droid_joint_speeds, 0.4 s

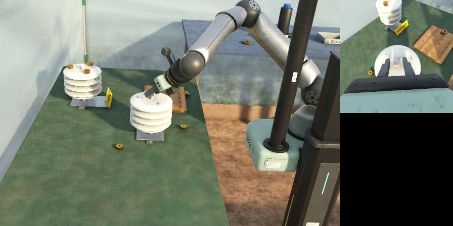R joints -51 51 78 107 -99 85 112, 38 587 171, 51 51 -69, 71 -70 0, 35. Torso joints 496. Base. Camera -1235 608 774, 88 -6 -47, -3 -100 6

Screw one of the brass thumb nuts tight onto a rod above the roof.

[-0.01, 0.12, 0.25, -0.43, 0.33, -0.14, -0.80, 0.68, -0.003, 0.000, 0.000, 0.000]
